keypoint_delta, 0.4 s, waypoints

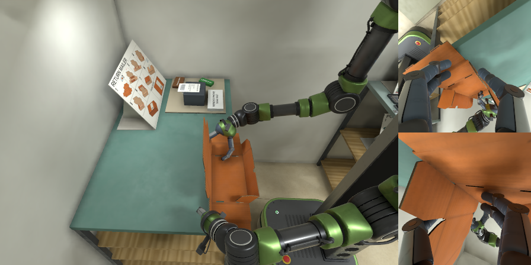R 56 751 587, -42 51 -75, 91 28 -32, 60, tips 0 -39 145, 12 38 146, -12 37 146. L 35 735 292, 2 90 44, -77 -27 57, 50, tips 0 34 145, 12 -32 146, -12 -33 146. Base. Camera 1646, -1 73 69, 100 2 0

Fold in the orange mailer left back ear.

R502509498491497503509506499t500500501i500520501m500500500 L566503538462494491462511484t500500500i500500500m500500500 B499500500
